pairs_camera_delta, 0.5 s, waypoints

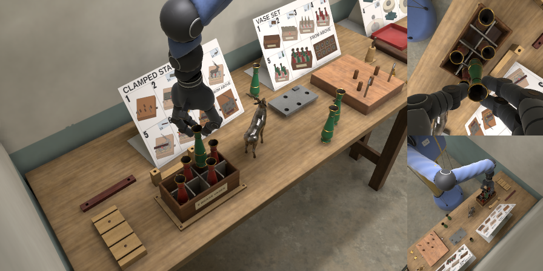R -15 -19 1023, 9 61 79, -94 -21 28, 15, tips 0 -19 175, 15 19 177, -15 17 177. Base. Camera 1748, -5 -71 -70

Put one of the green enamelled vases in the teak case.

position x=+3 y=+39 z=+40 rotation rx=-0.2 ry=-1.2 rz=-0.2 grip=-15 thumb thumb_x=+0 thumb_y=+5 thumb_z=-2 index index_x=+0 index_y=-7 index_z=-3 middle middle_x=+0 middle_y=-3 middle_z=-1 | base forward=+0 left=+0 turn_left=+0.0
